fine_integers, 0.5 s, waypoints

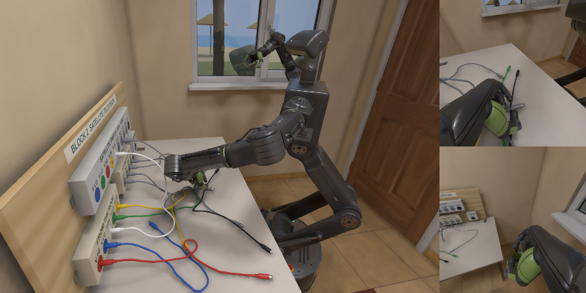R 320 -233 407, 4 57 -82, 100 -8 -1, 10, tips 17 29 106, 17 64 108, 6 43 74, -10 40 66, -22 39 60. L 328 409 37, -44 -24 -86, -47 88 -1, 10, tips 18 -29 107, 17 -65 108, 7 -43 74, -10 -40 66, -21 -39 59. Base. Camera 56 1074 574, 28 -85 -45, -94 -33 3
32003,-23296,40726,-19631,-17988,-6018,959,1725,2920,10625,1748,6436,10820,617,4321,7426,-959,3992,6597,-2168,3935,5958,32816,40877,3689,6289,-25466,1774,980,1767,-2940,10666,1748,-6498,10770,654,-4343,7404,-962,-4008,6571,-2087,-3907,5928,0,0,0

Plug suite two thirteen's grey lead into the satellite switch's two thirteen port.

31974,-23293,40734,-19630,-17989,-6023,999,1732,2902,10627,1727,6420,10808,581,4355,7368,-962,3985,6593,-2155,3936,5968,31386,39342,826,6183,-25566,1713,964,1773,-2958,10665,1722,-6539,10780,649,-4345,7389,-964,-4020,6530,-2064,-3910,5938,8,5,-1
